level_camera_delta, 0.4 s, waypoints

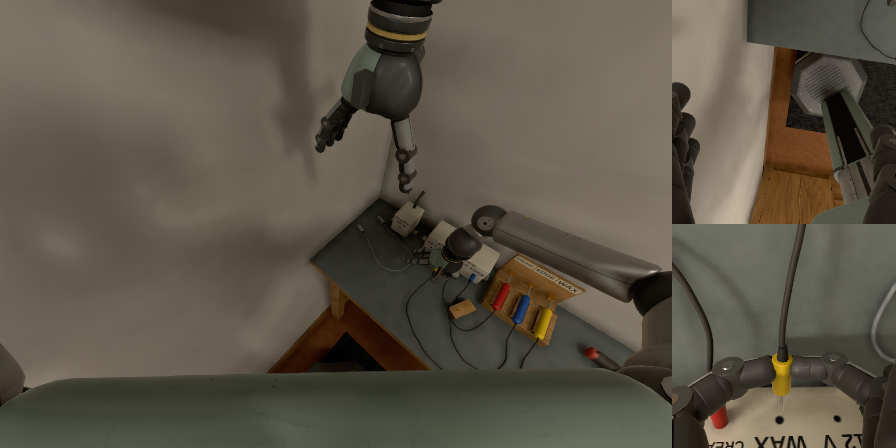R 340 716 343, 5 99 14, -81 -4 58, 6, tips 0 -14 128, 23 89 140, 0 10 129, -23 84 142. L 46 217 294, -8 99 6, 76 10 -64, 126, tips 0 76 145, 23 -74 147, 0 -74 147, -23 -74 147. Base. Camera 752, 0 80 61, 100 0 0

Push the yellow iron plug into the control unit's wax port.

R504504504500500500494t500517488i500501499m500474481r500497502 L499500501500500500500 B500500500
